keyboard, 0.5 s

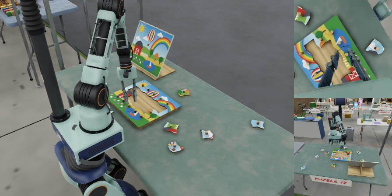R -123 936 1265, 8 97 -23, -95 0 -31, 34. Base. Camera 1019, -2 59 80, 100 3 0

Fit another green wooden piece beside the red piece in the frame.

> d102 r9 s78 i6 q4 j2
